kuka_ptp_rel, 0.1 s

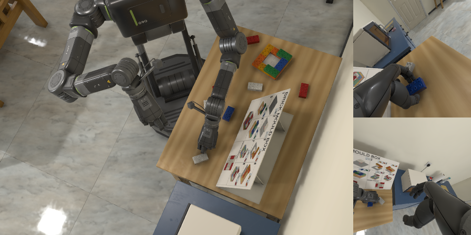R joints 96 28 -62 96 69 -96 46, 511 -82 447, 0 0 -100, 97 26 0, 54, tips 15 12 124, 23 81 125, 6 81 125, -10 40 66, -22 39 59. L joints 32 14 -38 80 33 -62 -6, 523 52 20, 0 0 -100, -78 63 0, 38, tips 15 -20 124, 23 -73 125, 6 -73 125, -10 -41 66, -22 -39 60. Torso joints 353. Base. Camera 1061 42 1801, -36 -4 -93, 27 95 -15

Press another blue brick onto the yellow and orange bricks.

R: GRIP(54.1)
L: GRIP(25.6)
L: SET_thumb({thumb_x -0.1, thumb_y -5.5, thumb_z 0.0})
L: SET_index({index_x 0.0, index_y 5.5, index_z 0.0})
L: SET_middle({middle_x 0.0, middle_y 5.6, middle_z 0.0})
